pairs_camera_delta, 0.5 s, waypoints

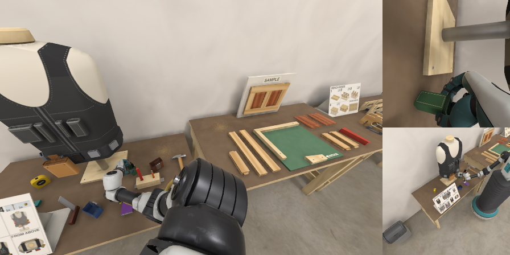R -395 266 833, 39 20 90, -82 -36 43, 31, tips 15 23 124, 23 69 125, 6 69 125, -10 40 63, -21 39 57. Base. Head -75 39. Camera 802, 1 -77 -63

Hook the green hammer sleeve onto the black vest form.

position x=+0 y=-23 z=-23 rotation rx=-1.0 ry=-1.7 rz=+1.9 grip=-15 thumb thumb_x=+2 thumb_y=+28 thumb_z=-8 index index_x=-2 index_y=-16 index_z=-4 middle middle_x=+0 middle_y=-13 middle_z=-4 ring ring_x=+0 ring_y=+0 ring_z=-5 little little_x=+0 little_y=+0 little_z=-3 | base forward=+0 left=+0 turn_left=+0.0
